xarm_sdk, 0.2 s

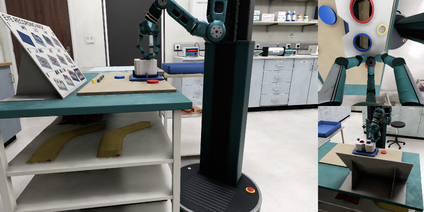R 244 -251 989, -1 0 -100, -30 95 0, 22, tips 0 -20 152, 16 9 151, -16 9 152. Base. Camera 1046 402 1014, -77 -58 -26, -60 80 -1
arm.set_servo_cartesian([244.4, -250.5, 988.6, 179.7, -0.4, -162.4])
arm.set_gripper_position(125)
arm.move_thumb(0.0, -20.2, 151.6)
arm.move_index(16.3, 9.4, 151.1)
arm.move_middle(-16.0, 9.3, 151.8)
base.move(0.0, 0.0, 0.0)

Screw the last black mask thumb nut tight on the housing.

arm.set_servo_cartesian([244.4, -250.9, 988.4, 179.8, 0.2, -179.9])
arm.set_gripper_position(30)
arm.move_thumb(0.0, -12.7, 148.1)
arm.move_index(5.0, 2.8, 145.4)
arm.move_middle(-3.3, 1.7, 145.4)
base.move(0.1, 0.0, 0.0)
